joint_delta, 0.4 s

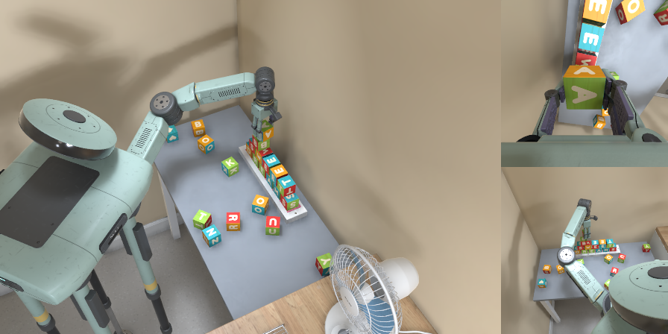R joints -6 108 82 69 76 104 53, 739 -304 233, 0 1 -100, -87 49 0, 50. Torso joints 607. Camera -559 -819 1620, 60 27 -75, 39 -92 -1

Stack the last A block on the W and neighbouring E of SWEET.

R519478503535509483565492
